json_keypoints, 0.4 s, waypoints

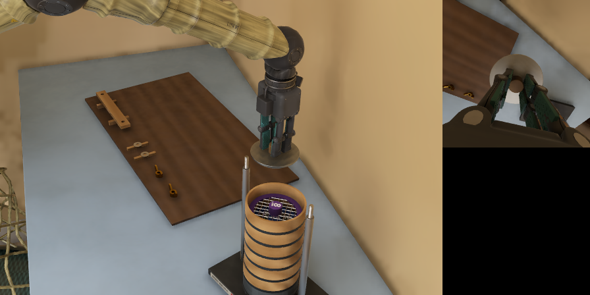R 878 -201 178, -1 1 -100, 55 -83 -1, 25. Base. Camera 693 -1276 942, 5 81 -58, 100 -6 0
{"arm": {"points": [878.2, -202.2, 297.6, 865.3, -182.2, 177.8, 889.9, -219.6, 177.3]}, "base": [0.0, 0.0, 0.000]}

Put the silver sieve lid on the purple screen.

{"arm": {"points": [884.5, -322.3, 390.0, 878.2, -313.2, 270.1, 889.2, -329.9, 269.9]}, "base": [-0.1, 0.0, 0.000]}
